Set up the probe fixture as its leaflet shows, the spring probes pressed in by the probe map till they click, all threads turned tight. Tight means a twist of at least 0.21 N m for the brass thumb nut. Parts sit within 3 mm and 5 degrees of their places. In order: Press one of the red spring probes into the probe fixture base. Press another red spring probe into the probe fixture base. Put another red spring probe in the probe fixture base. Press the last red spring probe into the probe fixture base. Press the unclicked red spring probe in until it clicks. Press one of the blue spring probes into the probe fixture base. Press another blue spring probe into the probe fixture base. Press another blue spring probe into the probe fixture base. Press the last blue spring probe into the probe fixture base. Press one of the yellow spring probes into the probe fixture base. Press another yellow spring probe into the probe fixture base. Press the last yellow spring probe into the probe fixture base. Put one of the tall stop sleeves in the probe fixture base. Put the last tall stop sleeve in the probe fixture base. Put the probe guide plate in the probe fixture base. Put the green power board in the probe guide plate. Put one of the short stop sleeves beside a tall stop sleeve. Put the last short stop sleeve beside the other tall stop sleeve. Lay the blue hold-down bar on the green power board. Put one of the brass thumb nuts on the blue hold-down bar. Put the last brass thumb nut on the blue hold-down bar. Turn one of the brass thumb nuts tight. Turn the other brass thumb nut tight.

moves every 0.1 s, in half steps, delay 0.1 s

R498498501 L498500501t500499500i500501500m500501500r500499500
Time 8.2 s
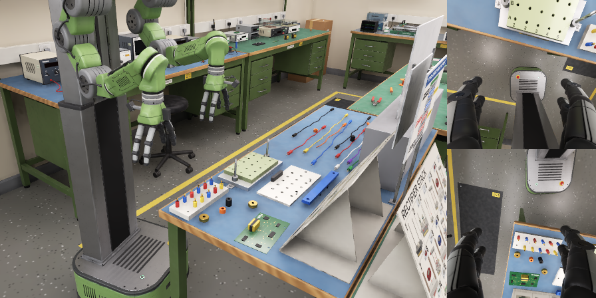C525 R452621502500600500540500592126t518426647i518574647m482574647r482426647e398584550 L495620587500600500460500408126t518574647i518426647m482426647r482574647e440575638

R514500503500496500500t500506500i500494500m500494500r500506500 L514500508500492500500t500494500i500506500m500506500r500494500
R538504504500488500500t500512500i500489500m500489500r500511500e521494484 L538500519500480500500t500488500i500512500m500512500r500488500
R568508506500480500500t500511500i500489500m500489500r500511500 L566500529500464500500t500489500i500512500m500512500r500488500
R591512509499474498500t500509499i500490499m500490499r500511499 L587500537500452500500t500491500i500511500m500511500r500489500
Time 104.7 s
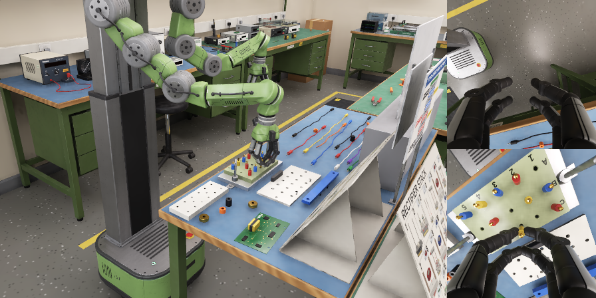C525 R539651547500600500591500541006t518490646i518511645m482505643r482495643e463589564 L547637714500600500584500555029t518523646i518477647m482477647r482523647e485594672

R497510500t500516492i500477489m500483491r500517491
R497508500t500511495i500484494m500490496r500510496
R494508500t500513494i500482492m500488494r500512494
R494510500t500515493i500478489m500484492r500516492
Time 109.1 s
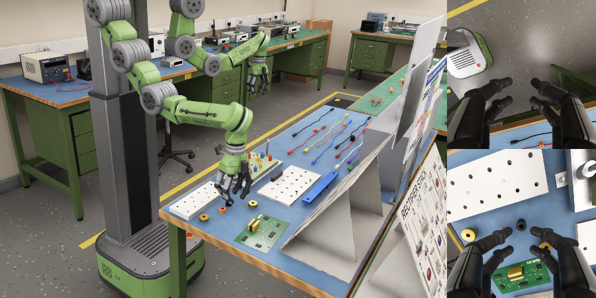C525 R511656497500600500578500563028t519478647i518522646m482522646r482478647e449594544 L547637714500600500584500555029t518523646i518477647m482477647r482523647e485594673

R499520499
R497512500
hold
hold
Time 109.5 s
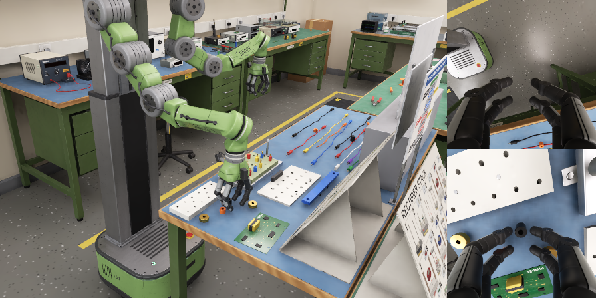C525 R511662497500600500578500563028t519478647i518522646m482522646r482478647e449595544 L547637714500600500584500555029t518523646i518477647m482477647r482523647e485595673

hold
Rt500503500i500498500m500498500r500503500
R497500500500498500500t500505500i500496500m500495500r500506500
hold
R497498500501500499500t500505500i500496500m500495500r500506499
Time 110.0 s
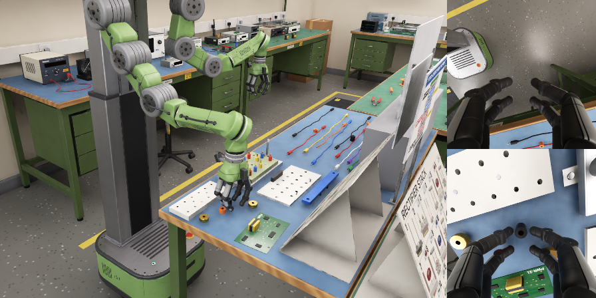C525 R511662497500600500577500563026t519479647i518522646m482521646r482479647e449595544 L546637714500600500584500555029t518523646i518477647m482477647r482523647e485595673

R497498500501502499500i500496500m500496500
R497498500i500496500r500502500
R497494500t500504498i500494498m500494498r500507498
R497486500t500509496i500488495m500488495r500513495
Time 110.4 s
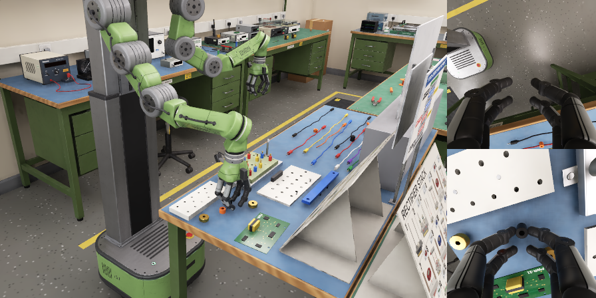C525 R511662497500600500578500563017t519484647i518517647m482515646r482485646e449595544 L546637714500600500584500555029t518523646i518477647m482477647r482523647e485595673

R497468500t500512495i500485493m500485493r500516493
R499448504t500510496i500486495m500490496r500510496
R503428523500506500500t500510496
R507420547501512501500m500495498
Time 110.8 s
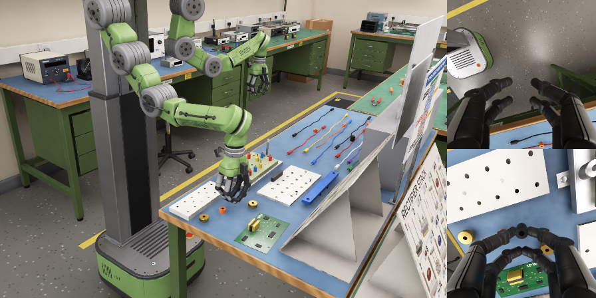C525 R511656498501600500578499563014t519486646i518516645m482507643r482495643e449595544 L547637714500600500584500555029t518523646i518477647m482477647r482523647e485595673

R512430572501518501500t500509497i500488496r500505498
R519448591501524501500t500508497i500489496m500497499r500504499
R519462596501524501500t500507497i500490496r500503499
R518466589501522501500t500506498i500491497m500499500r500501500
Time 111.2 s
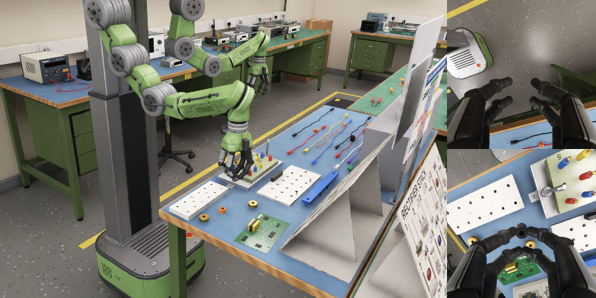C525 R514642511501600500585499553014t519486646i518516646m482507643r482494643e449597550 L546637714500600500584500555029t518523646i518477647m482477647r482523647e485595673

R512474569501518501500t500505498i500492498m500499500r500501500
R508482545501512501500i500493498m500501500r500499500
R503490523501506501500t500504498i500494498m500501500r500499500
Rt500503499i500495498m500502501r500498501
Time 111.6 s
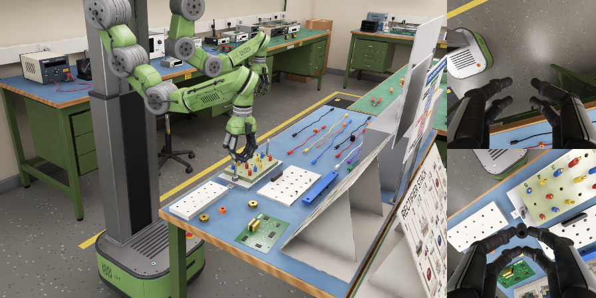C525 R517636526500600499591500542015t519486646i518516646m482508644r482494644e450597556 L547637714500600500584500555029t518523646i518477647m482477647r482523647e485595673

Rm500502501r500498501
Rt500505499i500493498m500499500r500501500
hold
R493500507t500506498
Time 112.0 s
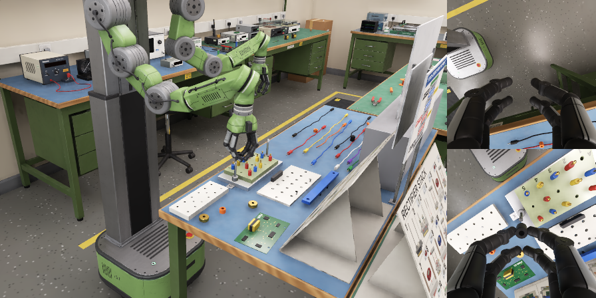C525 R517636527500600500591500541015t519485646i518516646m482510645r482492645e450597557 L547637714500600500584500555029t518523646i518477647m482477647r482523647e485595673

R489500514499500499500t500504498i500494498m500501500r500499500
R489500517t500503499i500496499m500502501r500498501
R493500513499500499500t500502499i500497499m500503501r500497501
R494504506m500503501r500497501
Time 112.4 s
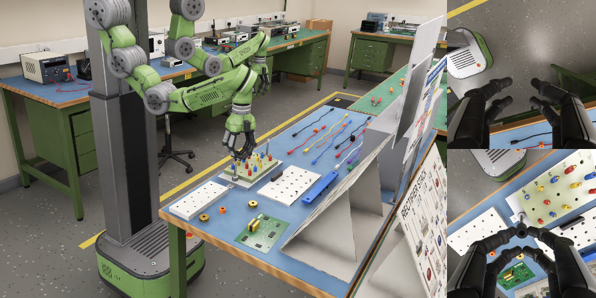C525 R516636529500600499591500541015t519486646i518516646m482509644r482492644e449599558 L547637714500600500584500555029t518523646i518477647m482477647r482523647e485595673

R496504501t500502500i500498499m500503501r500497501
R497506500i500497499
R497510500t500503499i500495499m500499500r500501500
R497526500i500496499m500499500r500501500
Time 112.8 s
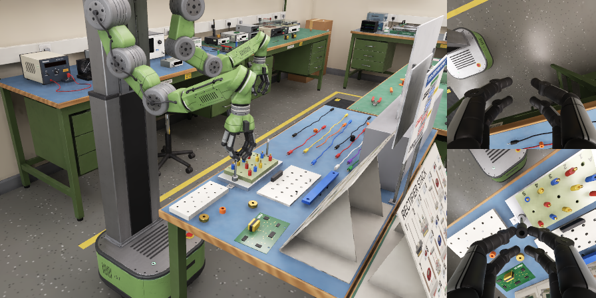C525 R516637530500600499591500541016t519485647i518517646m482512646r482489646e448599559 L547637714500600500584500555029t518523646i518477647m482477647r482523647e485595673

R499546499t500502499i500497499m500500499r500500499
R497562500m500501500r500499500
R497562500i500498499m500502500r500498500
R497550500t500503499i500496499m500500501r500500501
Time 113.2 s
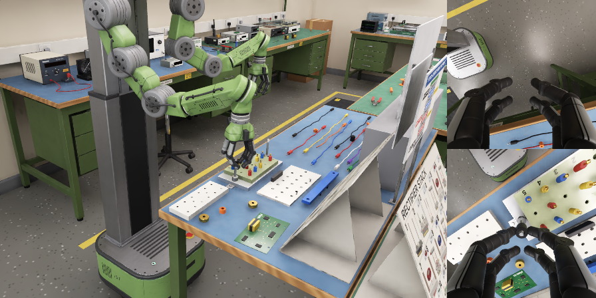C525 R516646530500600499591500541016t519485647i518517647m482512645r482490645e447602559 L546637714500600500584500555029t518523646i518477647m482477647r482523647e485595673

R497532500t500504498i500494498m500498499r500502499
R497516500t500505498i500493498m500496499r500504499
Ri500494498m500497499r500503499
Ri500494498
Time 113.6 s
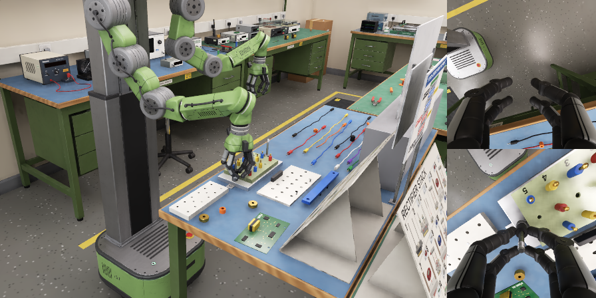C525 R516654530500600499591500541015t519485646i518516646m482511645r482491645e445603560 L547637714500600500584500555029t518523646i518477647m482477647r482523647e485595673

Rt500504499
Rt500503499i500496499 L501498496
Rt500501500i500499500 L514498478
R497498500500498500500t500499500i500501500m500501500r500499500 L532496455500498500500
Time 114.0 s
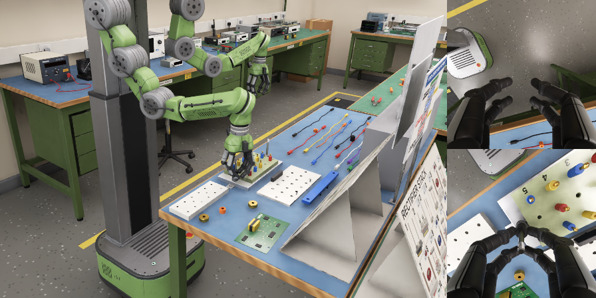C525 R516654530501600499591500541015t519485647i518516646m482509645r482492645e445603560 L547637714500600500584500555029t518523646i518477647m482477647r482523647e485595673

Ri500501500m500502500r500498500 L550496434
R497496500500500500500t500498500i500502500m500503500r500497500 L563496419500496500500
R497480500t500497500i500503500m500503500r500497500 L567496412
R497458500t500494500i500506500m500507501r500492501 L569494410499496499500
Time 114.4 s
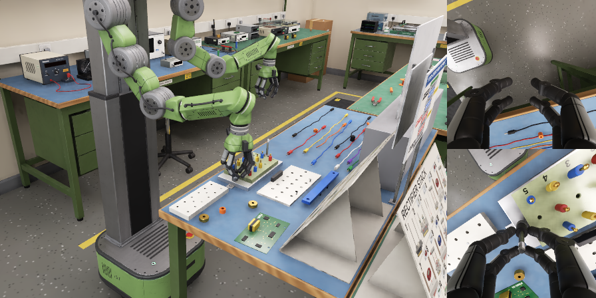C525 R516654530500600499591500541018t519484647i518518647m482511645r482491645e445603560 L557637702499600500583500556029t518523646i518477647m482477647r482523647e490595670

R497444500i500505500m500509502r500489502 L567494412499496499500
R496442499500502500500t500496500i500502500m500509502r500490502 L567494412500496497500
R494440497r500493501 L567494412500496497500
R486442491500504500500 L569494410
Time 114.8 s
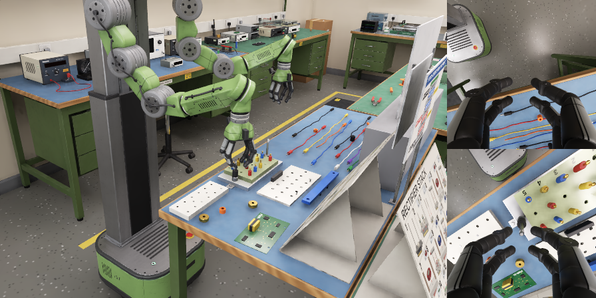C525 R515644530501600499591500541029t519478647i518523647m482519646r482481646e446602559 L572636683499600500581500559029t518523646i518477647m482477647r482523647e499594666

R456464470500510500500m500502500r500498500 L569494410499496499500
R427486448501518501500e459500487 L569494413499496499500e534492483
R407498437501522501500r500499500e472500491 L567494412499496499500e561474468
R403500435501524501500 L567492412499496499500
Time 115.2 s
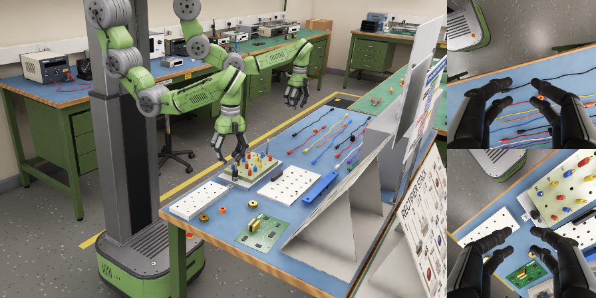C525 R506636523501600499595499532029t519477647i518523647m482522647r482478647e442601558 L588636662499600500579500561029t518523646i518477647m482477647r482523647e512591660

R403504435500524500500 L566494416
R406502435500522500500 L559494426499498496500
R407500437501522501500 L544494442499498496500
R404500437500524503500 L529494464500498497500
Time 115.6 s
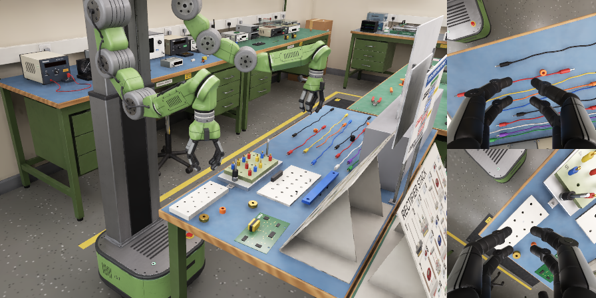C525 R486636509502600499599498517029t519477647i518523647m482523647r482477647e431603556 L602635645499600500578501563029t518523646i518477647m482477647r482523647e525583653

R404502437500524503500 L511496483
R406500438500522500500
R404500440500522500500 L497498500
R403500441500524503500
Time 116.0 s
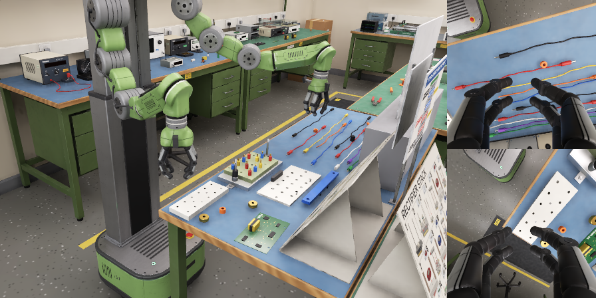C525 R467636496502600500600498500029t519477647i518523647m482523647r482477647e423602554 L604635642499600500578500563029t518523646i518477647m482477647r482523647e528579650

R403500444500524503500
R402500448499522501500 L499498501
R399502454499522501500
R396500459499524501500
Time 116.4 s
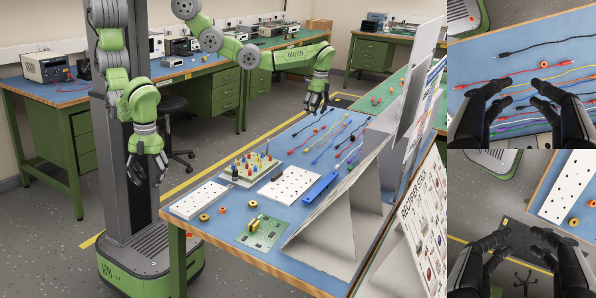C525 R447637485501600500599499483029t519477647i518523647m482523647r482477647e417602551 L605635642500600500578500563029t518523646i518477647m482477647r482523647e528579650

R393498465499524501500
R393500471501522501500
R390500476501522501500
R390500479499522501500
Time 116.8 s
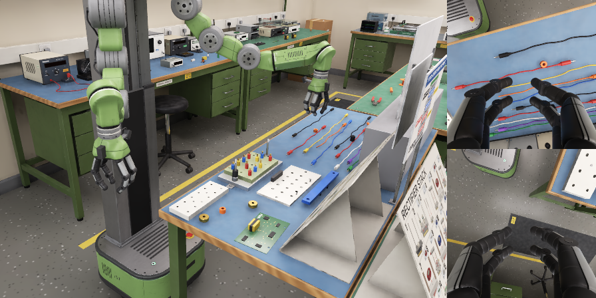C525 R425637478501600500594499467029t519477647i518523647m482523647r482477647e411602548 L605635642500600500578500563029t518523646i518477647m482477647r482523647e528579650

R390498485499522501500
R390498488500524503500
R390500493500524503500
R391500498501522501500
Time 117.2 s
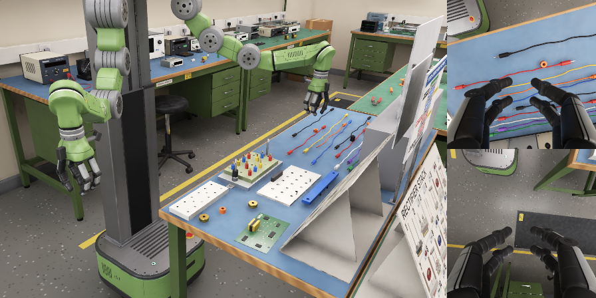C525 R402637474501600500587499451029t519477647i518523647m482523647r482477647e404601546 L605635642500600500578500563029t518523646i518477647m482477647r482523647e528579650

R398500510500522500500
R408498520499520501500
R433500526500514503500
R457498522500510503500
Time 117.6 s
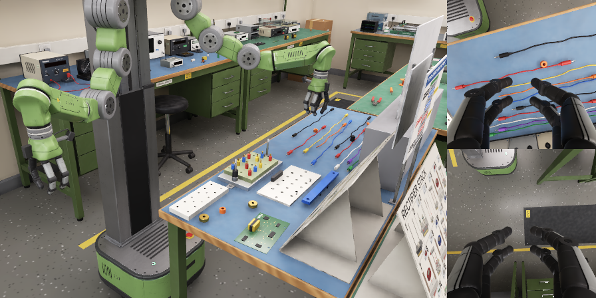C525 R381637477501600500579499439029t519477647i518522647m482523647r482477647e398601546 L604635642500600500578500563029t518523646i518477647m482477647r482523647e528579650

R480500514
hold
hold
hold
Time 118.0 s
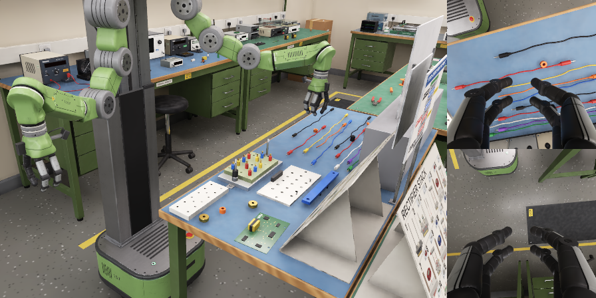C525 R378637479500600500577500437029t519477647i518522647m482523647r482477647e397602548 L605635642500600500578500563029t518523646i518477647m482477647r482523647e528579650

hold
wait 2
L500498503
hold
hold
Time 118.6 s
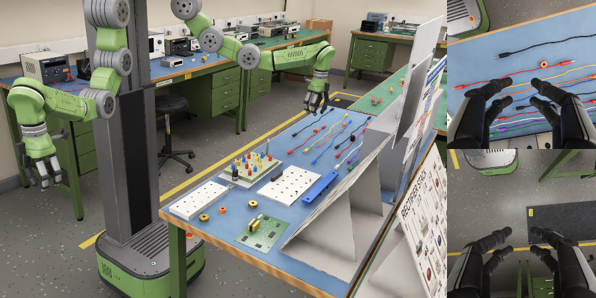C525 R378637479500600500577500437029t519477647i518522647m482523647r482477647e397602548 L605635642500600500578500563029t518523646i518477647m482477647r482523647e528579650

L497500503
hold
B503501500
B511505500
